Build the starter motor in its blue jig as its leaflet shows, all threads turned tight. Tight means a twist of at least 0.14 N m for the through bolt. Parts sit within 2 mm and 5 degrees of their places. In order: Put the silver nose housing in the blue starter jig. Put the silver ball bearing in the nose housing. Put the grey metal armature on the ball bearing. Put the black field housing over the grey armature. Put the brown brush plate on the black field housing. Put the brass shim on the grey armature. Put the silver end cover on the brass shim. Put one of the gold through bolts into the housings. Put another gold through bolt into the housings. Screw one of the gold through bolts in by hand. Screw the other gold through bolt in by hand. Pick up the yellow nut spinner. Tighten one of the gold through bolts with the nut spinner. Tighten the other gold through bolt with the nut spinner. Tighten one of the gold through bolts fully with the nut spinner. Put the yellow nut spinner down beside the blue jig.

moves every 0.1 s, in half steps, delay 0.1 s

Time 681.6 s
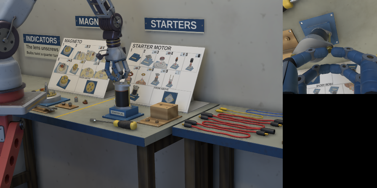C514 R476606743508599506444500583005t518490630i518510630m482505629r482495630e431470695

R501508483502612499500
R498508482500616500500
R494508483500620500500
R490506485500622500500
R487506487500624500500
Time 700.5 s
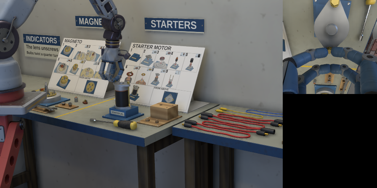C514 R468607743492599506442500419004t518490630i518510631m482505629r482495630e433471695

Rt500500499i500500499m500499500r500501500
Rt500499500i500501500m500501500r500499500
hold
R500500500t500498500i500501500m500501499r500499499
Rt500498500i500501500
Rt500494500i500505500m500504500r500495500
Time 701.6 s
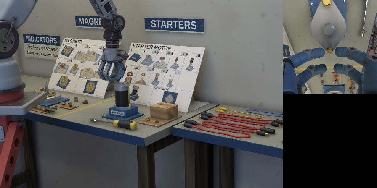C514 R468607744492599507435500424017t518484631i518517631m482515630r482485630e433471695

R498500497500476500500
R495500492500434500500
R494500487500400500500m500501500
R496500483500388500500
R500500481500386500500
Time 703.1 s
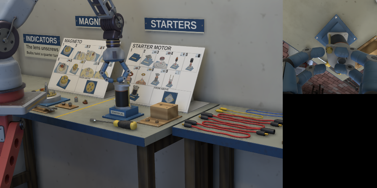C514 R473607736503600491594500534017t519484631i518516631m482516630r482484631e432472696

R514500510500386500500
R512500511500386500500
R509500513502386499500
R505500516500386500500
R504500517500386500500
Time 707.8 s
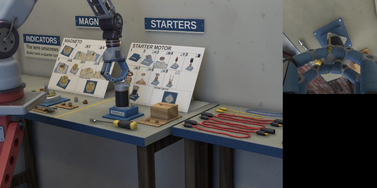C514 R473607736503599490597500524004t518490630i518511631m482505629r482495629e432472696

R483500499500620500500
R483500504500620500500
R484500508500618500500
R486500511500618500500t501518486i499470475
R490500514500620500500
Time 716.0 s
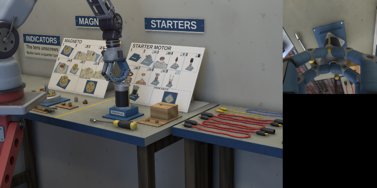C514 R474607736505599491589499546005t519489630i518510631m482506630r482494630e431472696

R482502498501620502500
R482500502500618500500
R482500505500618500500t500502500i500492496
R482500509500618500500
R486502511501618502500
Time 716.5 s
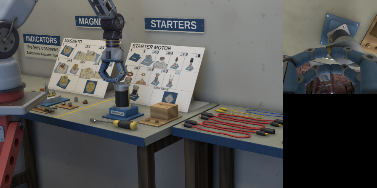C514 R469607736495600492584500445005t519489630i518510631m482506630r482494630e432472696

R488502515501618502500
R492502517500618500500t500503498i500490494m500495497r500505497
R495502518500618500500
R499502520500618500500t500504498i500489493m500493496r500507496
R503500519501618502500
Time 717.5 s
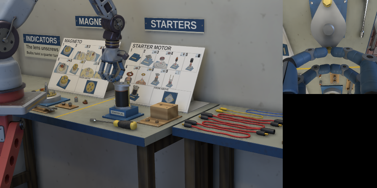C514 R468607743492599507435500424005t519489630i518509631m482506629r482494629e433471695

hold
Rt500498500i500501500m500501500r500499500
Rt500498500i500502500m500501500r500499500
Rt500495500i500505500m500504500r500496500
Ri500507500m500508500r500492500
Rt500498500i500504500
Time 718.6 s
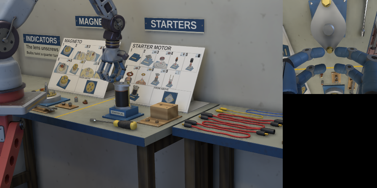C514 R468607743492599507439500421017t519484630i518516631m482515631r482484631e433471695

R494500487500402500500
R495502484500388500500
R499500484500386500500
R502500484500386500500
R506500484500386500500
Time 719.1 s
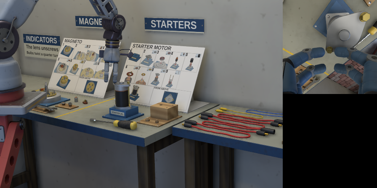C514 R467607739490599497527500404017t519484630i518516631m482515631r482484631e433472695

R509500485499384498500
R511500488500384500500
R512500490500386500500
R515500493500386500500
R517498496502386499500
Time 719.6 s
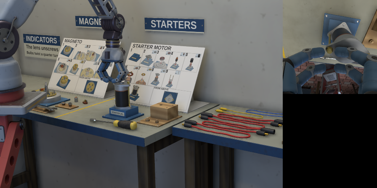C514 R470607736497599490596500473017t519484630i518516631m482515631r482484631e432472696

R517500501500386500500
R517500504499386498500
R514500507499386498500
R513500509500386500500
R512500511500386500500
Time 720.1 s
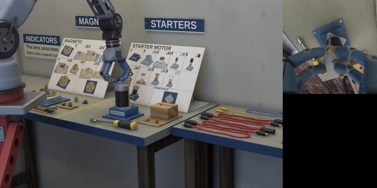C514 R475607737507599493574500567017t519484630i518516631m482515631r482484631e431471696

R511500514500386500500
R507500515500386500500
R503500515500386500500
R499500517500386500500
R496500517499388498500
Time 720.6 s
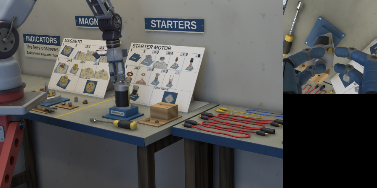C514 R476607741510599502483500599017t519484630i518516631m482515631r482484631e431471695

R494500516499390498500
R490498514500392500500
R490500511500394500500
R487500509500394500500
R487500506500398500500
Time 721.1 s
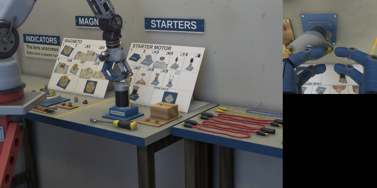C514 R474607745505599510410500543017t519484630i518516631m482515631r482484631e431470695

R491500504500434500500
R496500500500472500500
hold
hold
R503502501500504500500
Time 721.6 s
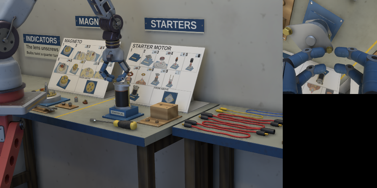C514 R472607745502599510401500514017t519484630i518516631m482515631r482484631e432470694

Rt500502500i500498500m500498500r500502500
R503502501500504500500t500505500i500495500m500495500r500505500
Rt500505500i500495500r500505500
Rt500504500i500495500m500495500r500505500
Rt500503500i500495500m500495500r500505500
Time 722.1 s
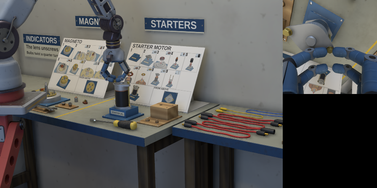C514 R473607745502599510401500517007t519489630i518512631m482511631r482489631e432471695

Rt500501500i500500499m500495500r500505500
Rt500498500i500500499m500495500r500505500
Rt500503498i500493496m500495497r500505497
R500500500500502500500
R502500499500514500500t500504498i500492497r500504496
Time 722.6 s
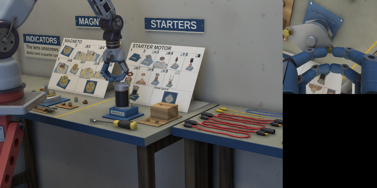C514 R473607745502599510402500518005t519490630i518511630m482506630r482494630e432471695

R506500498501534502500
R509500496501564502500r500504498
R513502494500590500500
R512502490500604500500m500496498
R511502488500608500500t500504498i500492496m500495497r500505497
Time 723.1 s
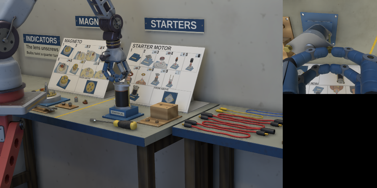C514 R475607744507599508429500570005t519490630i518510631m482506630r482494630e432471695

R509502487500608500500t500505498i500491496m500494497r500506497
R506502484500608500500t500505497i500490494m500493496r500507496
R504502483500610500500
R499502484500614500500t500506496i500488493m500492495r500508495
R496502483500616500500
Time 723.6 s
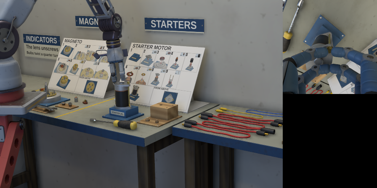C514 R476607740510599499517500598005t519490630i518510631m482506629r482494630e431471695

R492500484500618500500t500508496i500487492m500490494r500510494
R489500486500618500500
R486500490500618500500t500509495i500485491m500489493r500511493
R486502493501618502500
R483502496501620502500t500510494i500484490m500488492r500513492
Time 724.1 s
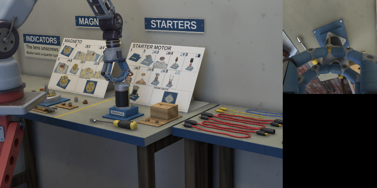C514 R473607736504600491594500535004t519490630i518510631m482506629r482494630e432472696

R483500499500620500500i500483489m500487491r500513491
R483500504498618501500
R484500508500618500500t500511493i500482488m500485490r500515490
R486500511500618500500i500481487r500515490
R487500513500618500500t500512492i500480486m500485490r500516489
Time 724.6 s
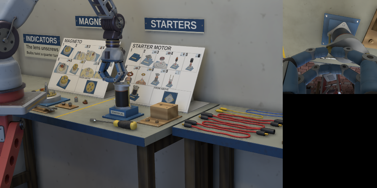C514 R469607737493599492577500436004t519490631i518510631m482505629r482495629e432472696

R491500515500618500500
R495500518500618500500t499513491i500479484m500483488r500517488
R498500518501618502500
R502500518501620502500t500514490i500477483m500482487r500518487
R505500518500620500500
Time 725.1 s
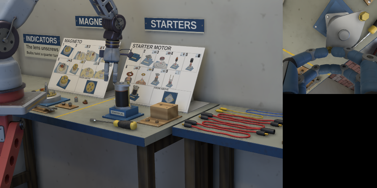C514 R467607741489599502484500401004t518490630i518510631m482505629r482495629e433472695

R507500515500602500500t500515490i500476482m500481486r500520486
R507500510500568500500
R505500504500536500500t500509495i500485491m500488493r500512493
R501500502500514500500t500501499i500498499m500498499r500501499
R500500500500504500500t500499500i500501500m500500499r500499500
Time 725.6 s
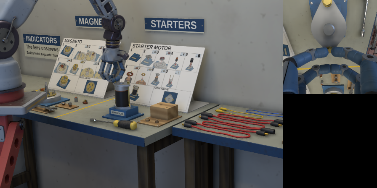C514 R468607744492599507434500424004t518490631i518510631m482505629r482494629e433471695

Rt500499500m500501500
R500502500t500498500
Ri500502500m500501500r500499500
Rt500495500i500505500m500504500r500496500
Rt500495499i500507499m500508500r500492500
Rt500497500i500504500m500507501
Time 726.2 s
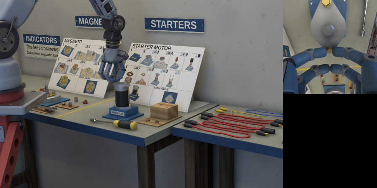C514 R468607744492599507434500425012t518486631i518514631m482509629r482491630e433471695

Rt500499500i500501500m500506501r500495501
Rm500503501
hold
Rr500499500
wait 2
R500486500t500497500i500503499m500503500r500497500
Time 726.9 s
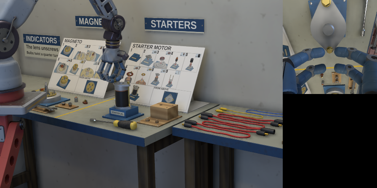C514 R468607744492599507434500424016t518484631i518516631m482516630r482484630e433471695

R502474499500496500500
R503474498500478500500i500503500m500503500
R508482497500456500500
R509488496500432500500
R513490494500414500500
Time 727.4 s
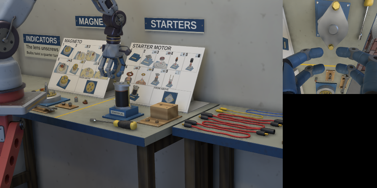C514 R469602743491599505452500412022t518481630i518519631m482519630r482482630e432470693

R513494494500404500500
R514494496500402500500
R513496494500402500500
R513498494500402500500
R513500494500402500500
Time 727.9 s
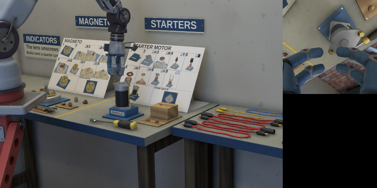C514 R473601741490599496542500409022t518481630i518519631m482519630r482481630e433472694

R511500495500402500500
R511500495502402499500
R513498494502402499500
R512500492500402500500
R512500492500402500500
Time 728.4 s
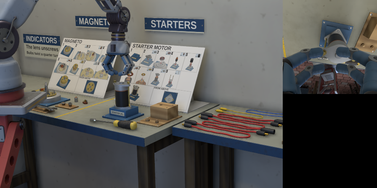C514 R476600740497599490596500473022t518481630i518519631m482519630r482481630e433472695

R512502492500402500500
R512500492499402498500
R513502494499402498500
R512502492500402500500
R513502491500402500500
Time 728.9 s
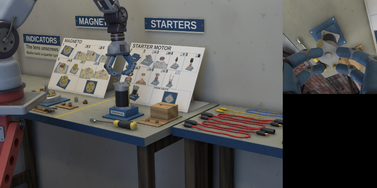C514 R479601738506599491583500556022t518481630i518519631m482519630r482481630e432470694

R512502492500400500500
R512502492500400500500
R513502491500402500500
R513502491500402500500
R512504492500402500500
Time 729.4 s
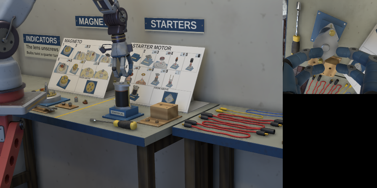C514 R483601736510599499510500600022t518481630i518519631m482519630r482481630e433468691

R515504493500402500500
R515506493500402500500
R513508491500400500500
R513506491500402500500
R512506492500408500500
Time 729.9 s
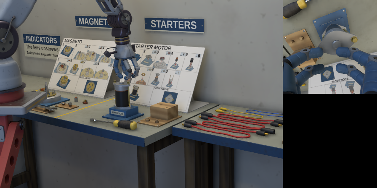C514 R486603734507599507430500572022t518481630i518519631m482519630r482481630e436469688

R513508494500416500500
R508510495502438499500
R506512498502460499500
R502512499500480500500
R501514502
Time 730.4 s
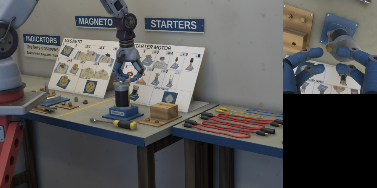C514 R488605733503599511405500532022t518481630i518519631m482519630r482481630e439470687

R500510500
R500506500
hold
R500502500
hold
hold
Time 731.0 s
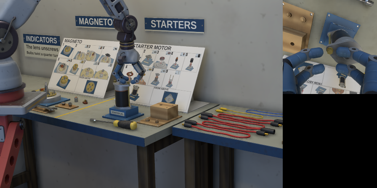C514 R488607733503599510405500531022t518481630i518519631m482519630r482481630e440472688

hold
R498498501499500498500t500503500i500498500m500498500r500502500
Rt500506500i500495500m500495500r500505500
Ri500495500
Rt500504500i500495500m500495500r500505500
Rt500502500i500495500m500495500r500505500
